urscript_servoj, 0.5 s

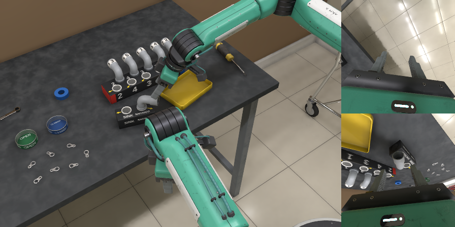R joints 103 47 -105 90 -103 66 -128, 745 -307 144, 47 -4 -88, 9 100 0, 61. L joints 96 22 -84 79 96 -96 57, 665 66 198, 0 -7 -100, 2 100 -7, 56. Torso joints 591. Camera 592 586 1002, 8 -67 -74, -99 -10 -2
servoj([1.7975, 0.8153, -1.8277, 1.5686, -1.8042, 1.1549, -2.2258]) # right
rq_move(114) # right
servoj([1.6842, 0.3777, -1.4638, 1.3721, 1.6777, -1.6744, 0.9938]) # left
rq_move(126) # left
set_torso([0.591])

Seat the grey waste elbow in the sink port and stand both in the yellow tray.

servoj([1.7783, 0.7953, -1.8313, 1.5519, -1.8473, 1.1191, -2.2020]) # right
servoj([1.6824, 0.3787, -1.4616, 1.3747, 1.6780, -1.6713, 0.9963]) # left
